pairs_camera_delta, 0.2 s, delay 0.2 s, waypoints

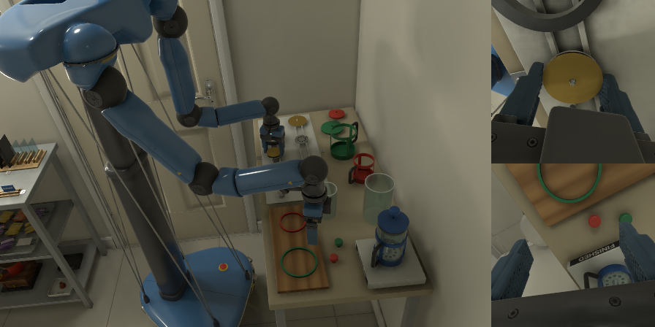R 204 187 1227, 12 77 63, 26 -64 72, 94. L 121 -55 1797, 11 77 63, 91 17 -37, 63. Base. Camera 1136, -12 -77 -63

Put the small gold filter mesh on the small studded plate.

R: position x=+0 y=+0 z=-1 | L: position x=+1 y=+7 z=+6 grip=-3 | base forward=+0 left=+0 turn_left=+0.0
